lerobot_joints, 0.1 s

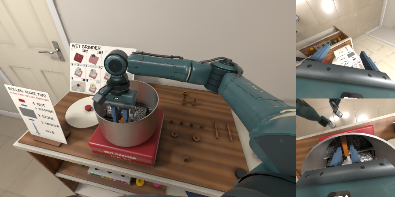R joints 76 33 -76 98 91 -95 -76, 433 -99 1040, -16 13 -98, 64 77 0, 26. L joints 128 78 -102 126 88 -93 -25, 408 342 1216, 43 11 -90, 85 30 44, 96. Torso joints 492. Base. Camera 104 -38 1428, 67 -34 -66, -46 -89 0
{"right_j1.pos": 75.9, "right_j2.pos": 33.2, "right_j3.pos": -75.9, "right_j4.pos": 98.5, "right_j5.pos": 90.7, "right_j6.pos": -95.0, "right_j7.pos": -75.6, "right_grip.pos": 23, "left_j1.pos": 127.5, "left_j2.pos": 77.6, "left_j3.pos": -101.9, "left_j4.pos": 125.7, "left_j5.pos": 87.8, "left_j6.pos": -93.0, "left_j7.pos": -24.9, "left_grip.pos": 87, "t1.pos": 492.2, "forward.pos": 0.0, "left.pos": 0.0, "turn_left.pos": 0.0}

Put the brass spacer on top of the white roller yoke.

{"right_j1.pos": 78.5, "right_j2.pos": 34.8, "right_j3.pos": -74.4, "right_j4.pos": 99.8, "right_j5.pos": 91.4, "right_j6.pos": -97.3, "right_j7.pos": -75.8, "right_grip.pos": 23, "left_j1.pos": 127.5, "left_j2.pos": 77.6, "left_j3.pos": -101.9, "left_j4.pos": 125.7, "left_j5.pos": 87.8, "left_j6.pos": -93.1, "left_j7.pos": -24.9, "left_grip.pos": 87, "t1.pos": 492.3, "forward.pos": -0.1, "left.pos": -0.1, "turn_left.pos": 0.0}
